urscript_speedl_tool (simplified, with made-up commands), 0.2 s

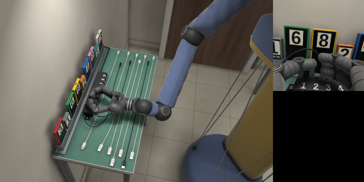R -181 1004 721, -98 3 20, 19 -4 98, 5, tips 0 -16 158, 15 8 159, -15 15 160. Base. Camera 1889, 3 79 61, 100 -4 0

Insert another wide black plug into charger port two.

speedl(in_tool([-0.004, -0.001, 0.004, -0.05, 0.06, -0.01]), a=5)
rq_move(255)
set_thumb([0.000, 0.000, 0.000])
set_index([0.000, 0.000, 0.000])
set_middle([0.000, 0.000, 0.000])
set_base([0.000, 0.000, 0.00])
